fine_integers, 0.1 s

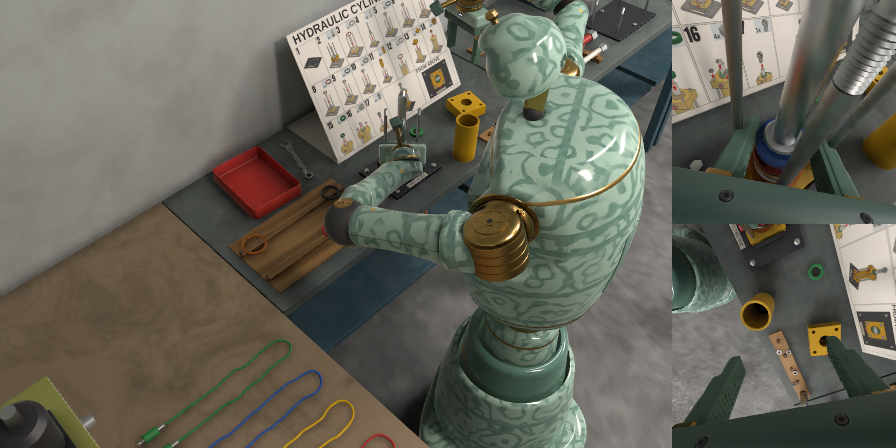R 305 -409 298, 1 1 -100, 83 -56 0, 80. L 404 -251 92, 31 -82 -47, -94 -35 -1, 48. Base. Camera -11 1058 1271, 29 -62 -73, -92 -39 -4
30456,-40888,29795,-27712,-14763,-131,7950,40422,-25119,9162,18785,-13114,11319,4799,0,0,0

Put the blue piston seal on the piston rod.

30513,-40947,29763,-27707,-14762,-129,7950,40234,-24938,7639,18963,-13196,11067,3802,-2,10,-5
